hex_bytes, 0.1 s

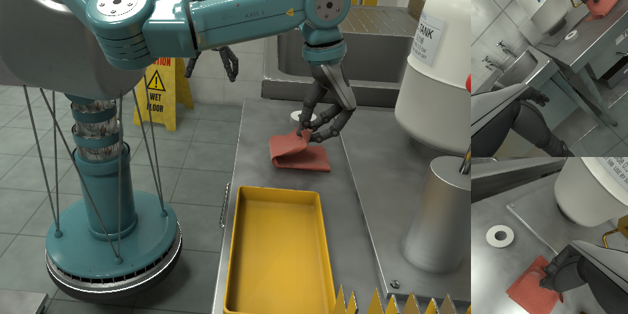R 142 330 610, -41 91 4, 91 41 -6, 0, tips 14 38 126, 22 48 125, 4 51 125. L -50 377 986, 0 100 0, -100 0 8, 96, tips 15 12 123, 21 -106 124, 4 -106 125. Camera 1241, 2 54 84, 100 -4 0

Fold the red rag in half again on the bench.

8048147FC800800800FFF800800800800800800800800800800800800800800800000800800800800800800800800800
